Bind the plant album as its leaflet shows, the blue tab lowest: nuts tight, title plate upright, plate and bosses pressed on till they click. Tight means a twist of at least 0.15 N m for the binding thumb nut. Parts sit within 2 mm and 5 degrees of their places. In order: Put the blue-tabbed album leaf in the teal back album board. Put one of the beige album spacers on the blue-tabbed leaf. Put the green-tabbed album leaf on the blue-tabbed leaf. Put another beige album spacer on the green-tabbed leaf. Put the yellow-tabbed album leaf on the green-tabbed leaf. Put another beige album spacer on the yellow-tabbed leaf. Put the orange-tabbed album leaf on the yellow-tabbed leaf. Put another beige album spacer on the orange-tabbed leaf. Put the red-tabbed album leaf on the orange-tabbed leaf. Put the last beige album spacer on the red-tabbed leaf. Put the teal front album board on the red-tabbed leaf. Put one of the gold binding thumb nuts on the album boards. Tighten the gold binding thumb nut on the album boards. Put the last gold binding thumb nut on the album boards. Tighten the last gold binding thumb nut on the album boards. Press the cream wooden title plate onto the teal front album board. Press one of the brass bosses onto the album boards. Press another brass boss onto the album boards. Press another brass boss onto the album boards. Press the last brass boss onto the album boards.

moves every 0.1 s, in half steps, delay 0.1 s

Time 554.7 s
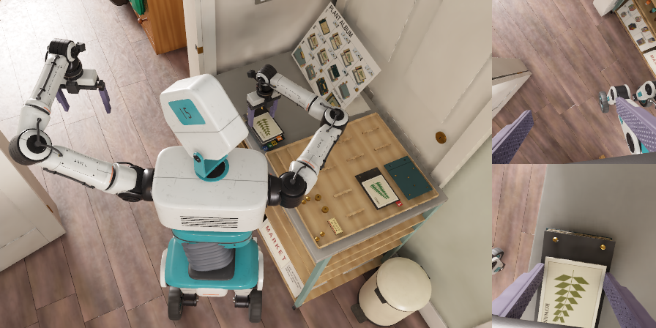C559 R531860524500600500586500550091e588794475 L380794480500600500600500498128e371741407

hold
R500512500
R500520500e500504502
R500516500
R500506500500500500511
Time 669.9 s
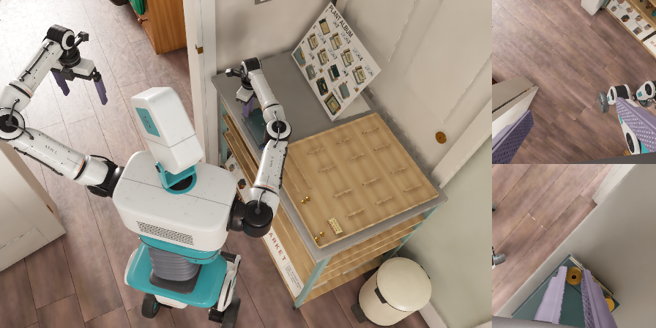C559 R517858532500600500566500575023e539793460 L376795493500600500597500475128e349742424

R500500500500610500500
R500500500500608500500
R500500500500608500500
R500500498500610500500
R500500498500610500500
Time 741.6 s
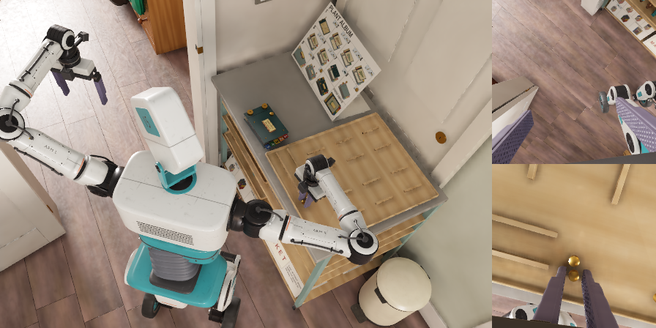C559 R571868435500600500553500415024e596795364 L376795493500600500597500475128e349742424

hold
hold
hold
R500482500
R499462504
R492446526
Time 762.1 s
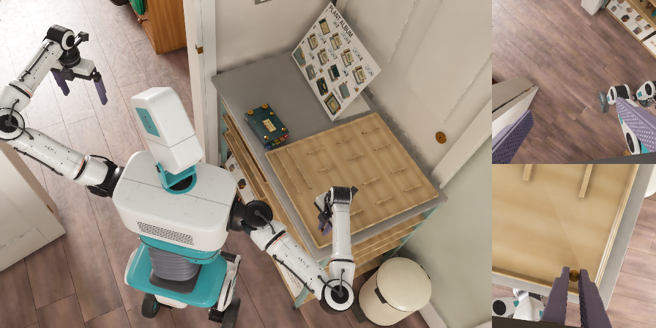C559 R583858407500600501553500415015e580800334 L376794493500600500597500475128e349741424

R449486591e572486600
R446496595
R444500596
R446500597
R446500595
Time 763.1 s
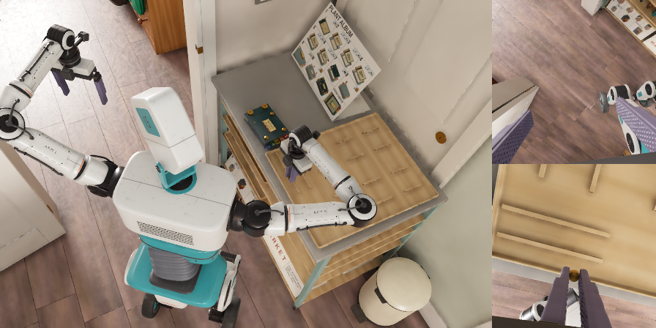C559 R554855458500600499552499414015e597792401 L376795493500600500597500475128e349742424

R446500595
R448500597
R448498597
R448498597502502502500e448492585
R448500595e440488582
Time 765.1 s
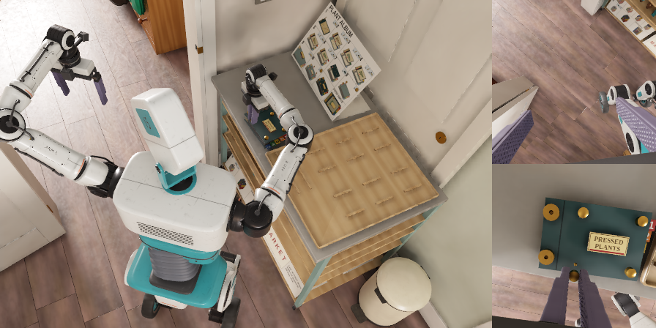C559 R523855520500600500550500413015e556790453 L376795493500600500597500475128e350742424

R509510505
R502512502
R500514500
R500514500
R500510500
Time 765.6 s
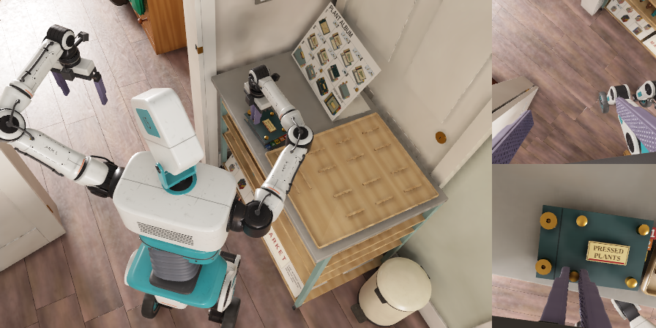C559 R525858521500600500550500413015e556792453 L376795493500600500597500475128e349742424

hold
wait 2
R500506500
R500512500
R500516500
R500518500
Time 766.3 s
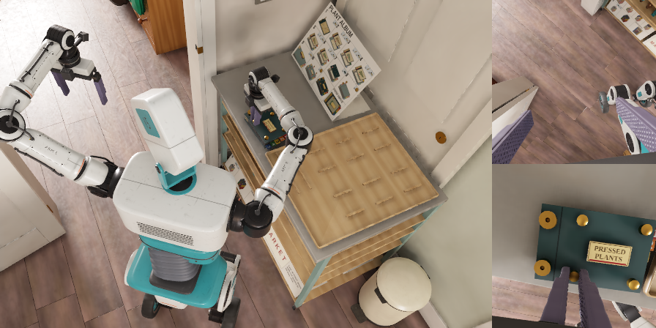C559 R525859521500600500550500413015e557792453 L376794493500600500597500474128e350742424

R500520500
hold
hold
R502506500
R502496500
R500494500
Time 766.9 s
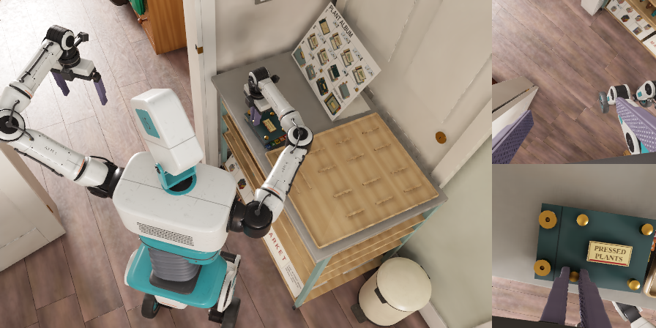C559 R525859521500600500550500413015e557792453 L376795493500600500597500475128e349742424

R500492500
R500494500
hold
hold
R500500500
R500502500500500500510
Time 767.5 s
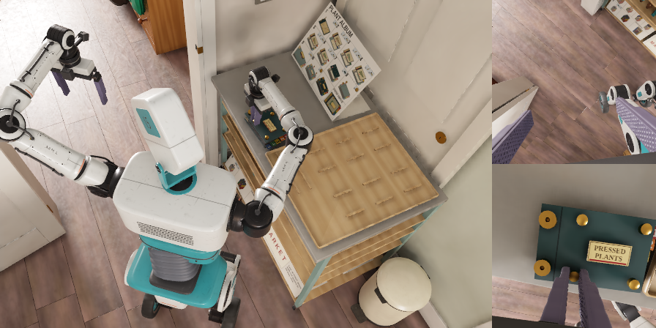C559 R525859521500600500550500413015e557792453 L376795493500600500597500475128e350742424

hold
R500500500
hold
hold
hold
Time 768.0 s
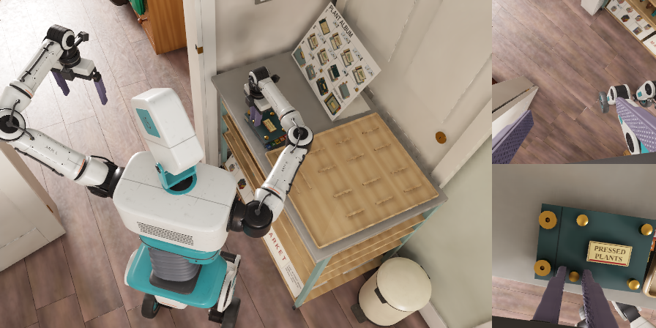C559 R525859521500600500550500413025e557792453 L376795493500600500597500475128e350742424

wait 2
R500486500
R500470500
R500444498
R499426496500500500540
R495414493500500500540
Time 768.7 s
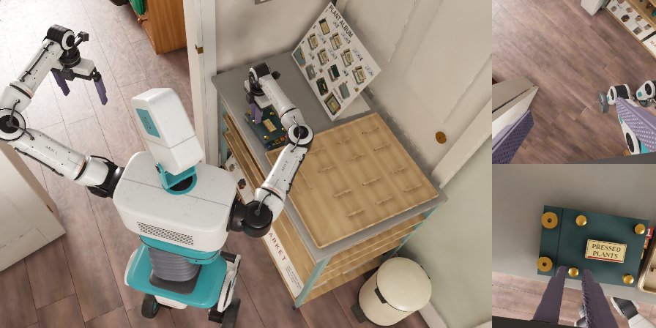C559 R525850521500600500550500413025e556787453 L376795493500600500597500474128e350742424

R491418483500500500540
R482442464500500500540
R476468451500500500521
R481488456
R488496472
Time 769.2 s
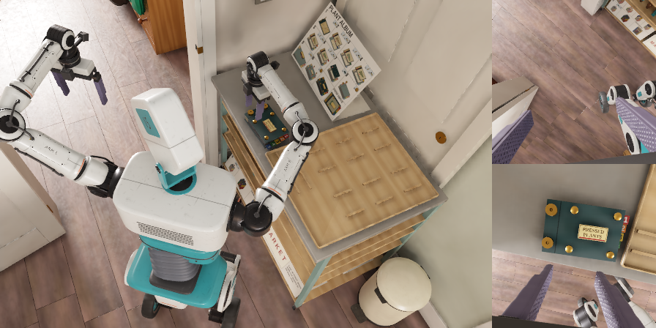C559 R521834513500600501550501414065e560780449 L376795493500600500597500474128e350742424

R492500485
hold
hold
hold
hold
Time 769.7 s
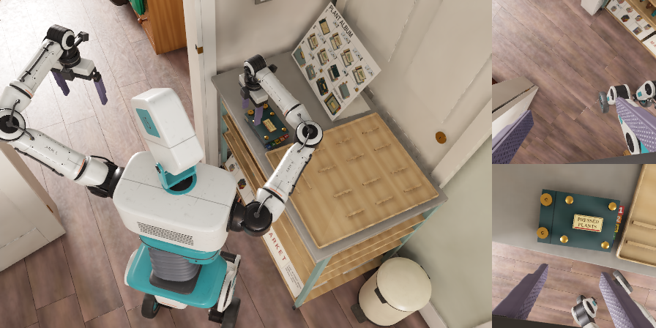C559 R519834510500600501550500413080e561780449 L376795493500600500597500475128e350742424

hold
hold
hold
hold
hold
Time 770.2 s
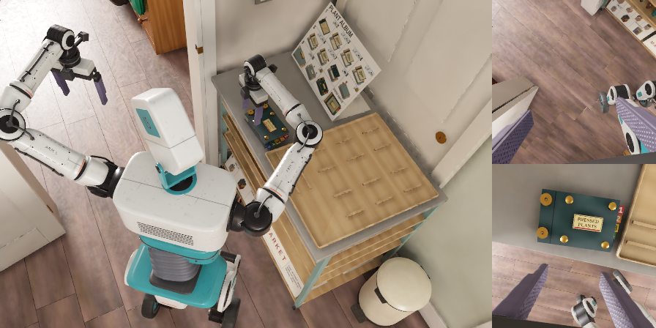C559 R519834510500600500550500413080e561780449 L376795493500600500597500474128e350742424

hold
hold
hold
hold
hold
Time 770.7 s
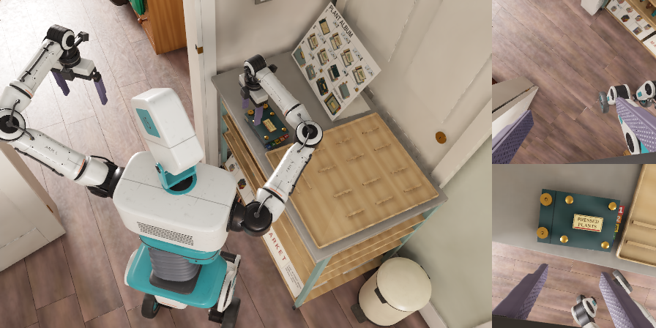C559 R519834510500600500550500413080e561780449 L376795493500600500597500474128e350742424

done
